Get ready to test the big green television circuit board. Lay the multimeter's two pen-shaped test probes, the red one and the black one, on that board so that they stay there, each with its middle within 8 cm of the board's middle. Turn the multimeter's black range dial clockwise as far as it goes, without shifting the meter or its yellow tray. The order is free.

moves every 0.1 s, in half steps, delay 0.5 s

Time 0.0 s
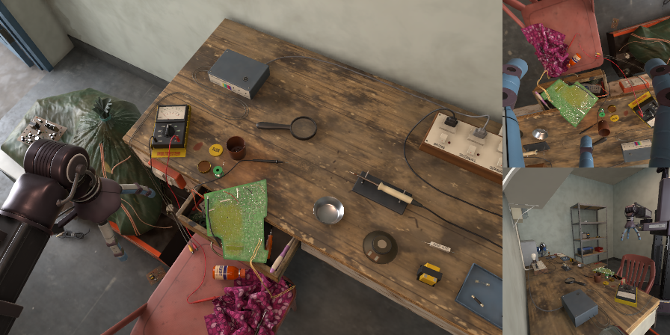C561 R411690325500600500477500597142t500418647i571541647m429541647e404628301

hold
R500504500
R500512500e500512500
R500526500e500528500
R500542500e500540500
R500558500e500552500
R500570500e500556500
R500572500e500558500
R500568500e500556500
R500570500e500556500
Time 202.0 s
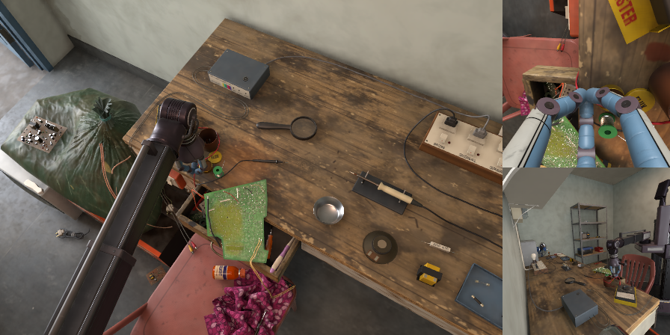C561 R432755387494599490586510549000t500494648i507503647m492505648e428694369

hold
hold
hold
R500500500t500509494i491496495m512493493
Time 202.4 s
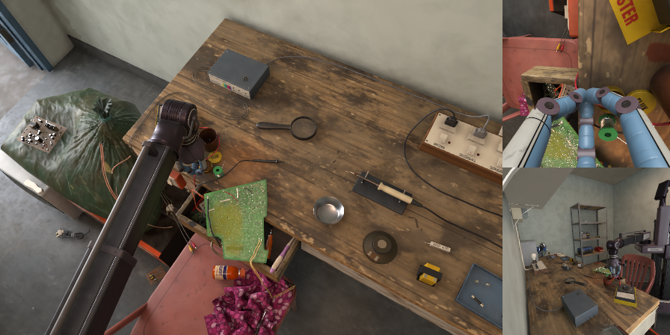C561 R432757387494599490586510549000t500494648i507503647m492505648e428695369

Rt500502497i497499498m505497496
Rt500493498i505504499m496502498
Rt500490499i508506500m493504499
Rt500489499i509507500m493504499
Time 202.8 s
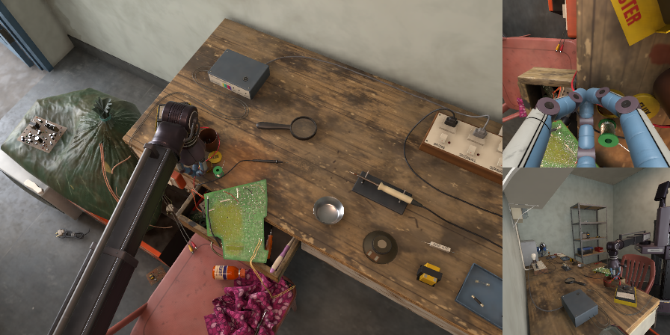C561 R432758387494599490586510549000t500494648i507503647m492505648e428697369

Ri506504501
Rt500498500m498501500
hold
hold
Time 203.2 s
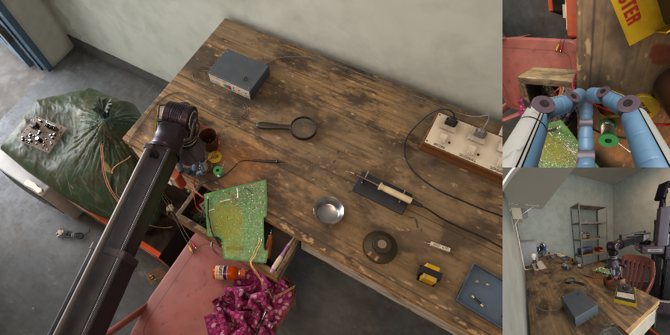C561 R432758387494599490586510549004t500491646i509504646m490506647e428697369

Ri499500500
hold
hold
hold
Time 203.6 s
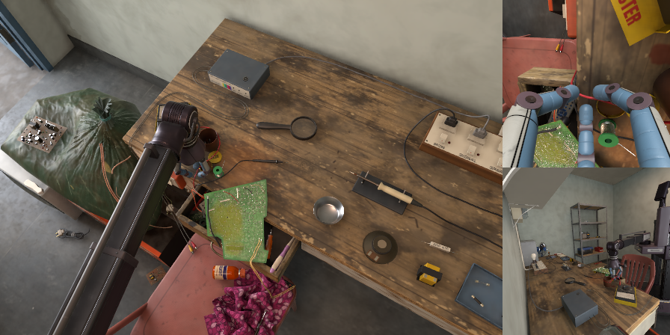C561 R432758387494599490586510549020t500482646i516509646m484509646e428697369

hold
hold
R500496500
R500484500e500484498
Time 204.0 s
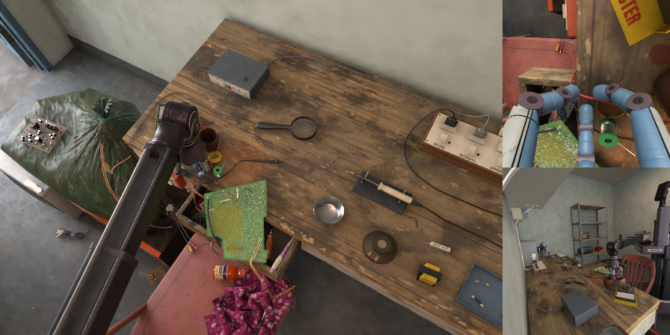C561 R432758387494599490586510549019t500482647i515509647m485509646e428697369

R500464500e500466500
R500446500e502452500
R500432498e502444502
R500430498e502442502
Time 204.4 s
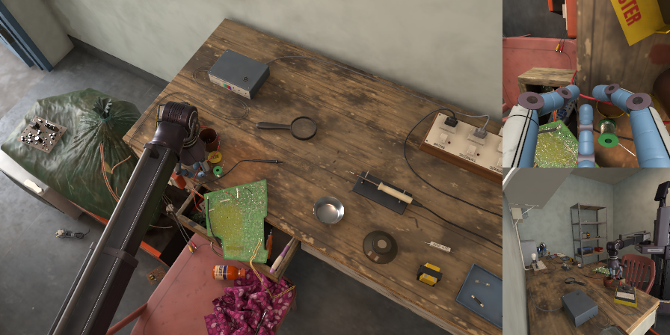C561 R432758387494599490586510549019t500482647i515509647m485509646e428697369

R500430500e502444502
R500430500e502444502
R500436500e500444500
R500448500e499448496
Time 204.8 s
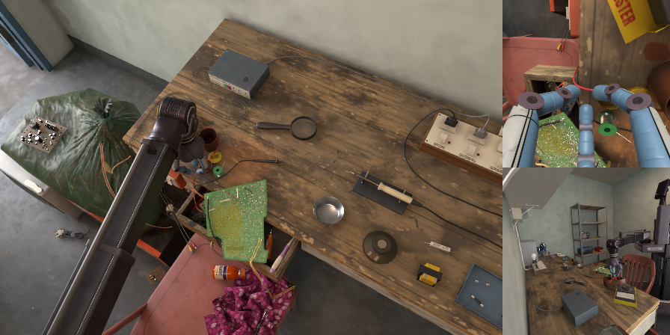C561 R432752387494599490586510549019t500482647i515509647m485509646e428693369

hold
hold
hold
R500500500500502500500
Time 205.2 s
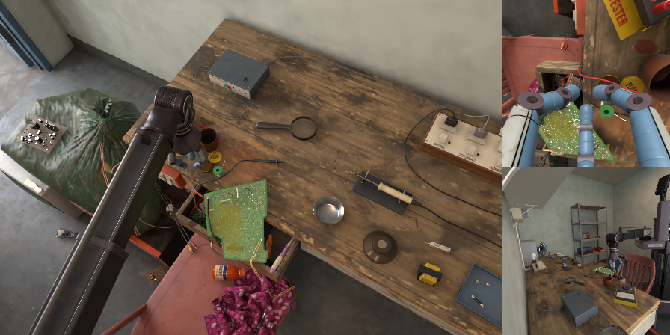C561 R432742387494599490586511549019t500482647i515509647m485509646e428682369

R500500498500514498500
R502500498498530498500
R502500498497550494500
R502500498495566495500
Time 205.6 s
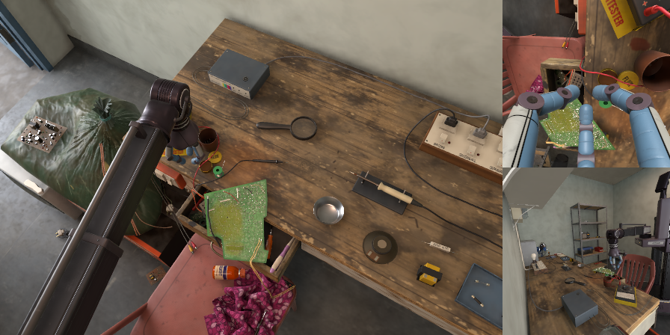C561 R432737387494599490586510549019t500482647i515509647m485509646e428676369

R502500498495576493500
R502500498495580493500
R502500498495582493500
R502500498495582493500
R502500498495582491500
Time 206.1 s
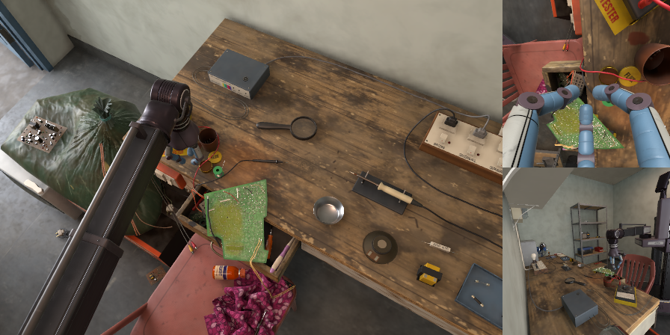C561 R432737386494599490593509536019t500482647i515509647m485509646e428676369

R502500498495582491500
R500500498495582491500
R500500500495580493500
R502500500497576492500
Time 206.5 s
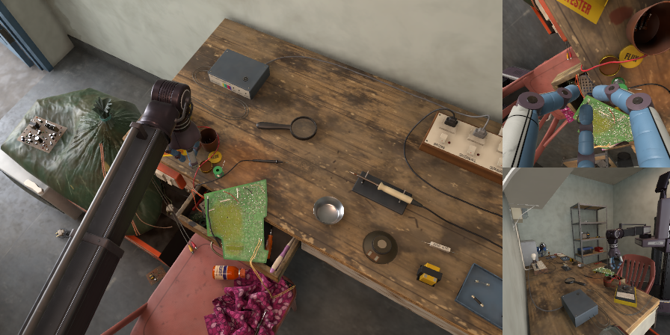C561 R432737386494599490599505491019t500482647i515509647m485509646e428676368

R502500500497568494500
R502500498497554494500
R500500498497538496500
R500500498498522498500
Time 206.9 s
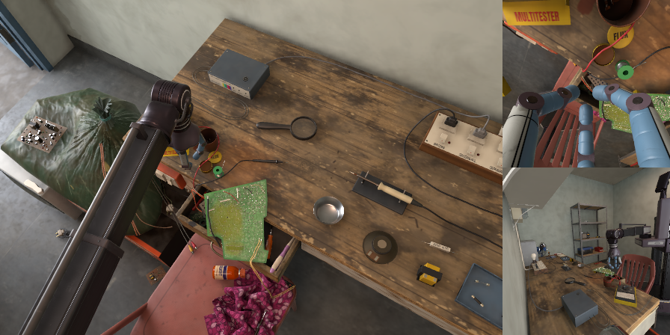C561 R432737386494599490584500446019t500482647i515509647m485509646e428676368

hold
hold
hold
R528500498502504500500t500497500i503501500m497502500
